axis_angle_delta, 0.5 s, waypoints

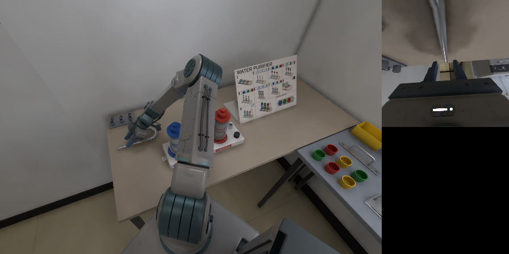R 546 -135 891, 35 61 -71, -86 50 0, 38. Base. Head -52 49. Camera -29 88 1609, 40 -52 -75, -79 -61 0

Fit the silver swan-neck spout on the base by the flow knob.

position: 0.0 0.0 -2.7; rotation: -0.01 0.01 -1.00 0.5
base: 0.0 0.0 0.0
head: 0.1 0.0
